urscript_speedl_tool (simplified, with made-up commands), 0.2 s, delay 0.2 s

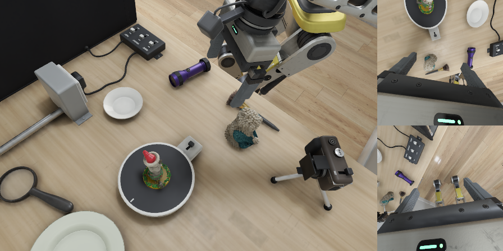R -5 258 816, 0 100 0, -6 0 100, 110. L 97 351 322, -14 99 0, -32 -5 95, 110. Camera 604, 7 86 51, 100 -8 0

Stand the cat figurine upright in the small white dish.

right: speedl(in_tool([0.000, 0.000, 0.000, 0.00, 0.00, 0.00]), a=5)
right: rq_move(0)
left: speedl(in_tool([0.176, -0.046, 0.179, 0.22, 0.27, -0.68]), a=5)
left: rq_move(0)
